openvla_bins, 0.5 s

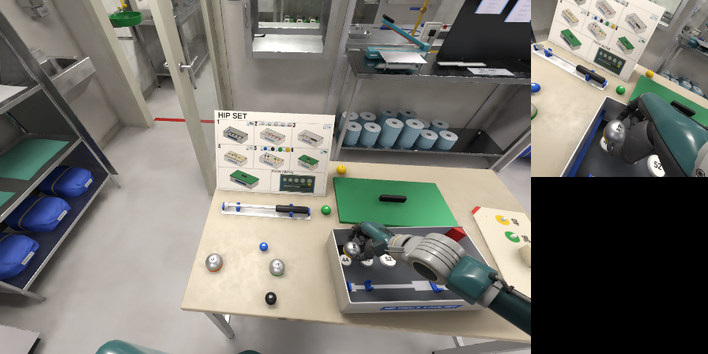R 246 198 625, -30 64 70, -2 -74 67, 22, tips 15 21 124, 16 73 125, 6 45 63, -10 43 56, -22 42 51. Base. Camera 693, 0 -67 -74

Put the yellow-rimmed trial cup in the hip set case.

128 141 141 130 131 126 20 128 128 128 128 128 128 128 128 128 128 128 128 128 128 128 128 128 128
